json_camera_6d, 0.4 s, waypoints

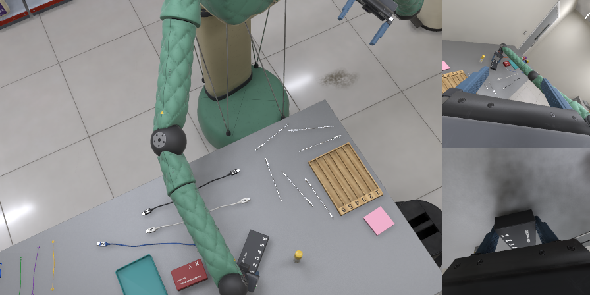R 83 416 1647, 23 0 97, -92 -33 21, 70. L 396 -343 1406, -56 82 -7, -81 -56 -16, 110. Camera 1692, -6 -41 -91
{"right": {"position": [0.083, 0.416, 1.647], "rotation": [-0.323, 0.944, 0.071, -0.919, -0.331, 0.214], "gripper": 0.070}, "left": {"position": [0.396, -0.343, 1.406], "rotation": [0.172, 0.032, -0.985, -0.810, -0.565, -0.160], "gripper": 0.110}}

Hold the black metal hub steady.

{"right": {"position": [0.085, 0.383, 1.605], "rotation": [-0.335, 0.939, 0.072, -0.911, -0.343, 0.227], "gripper": 0.060}, "left": {"position": [0.388, -0.327, 1.412], "rotation": [0.234, 0.129, -0.964, -0.816, -0.513, -0.267], "gripper": 0.101}}
